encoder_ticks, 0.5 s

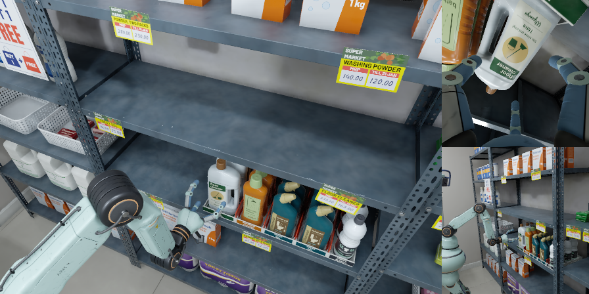R joints 29 48 121 -26 -85 -85, 585 -210 145, 100 -5 1, 5 100 0, 124, tips 0 -70 147, 60 35 146, -61 35 147. Torso joints 313. Base. Camera -35 -556 1071, 66 30 -69, 42 -91 0
2379,2593,3426,1748,1075,1082,124,0,-70,147,60,35,146,-61,35,147,313,0,0,2048

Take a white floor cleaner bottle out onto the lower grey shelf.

2346,2621,3308,1769,1159,1114,124,0,-69,147,61,35,147,-61,35,147,313,0,0,2048
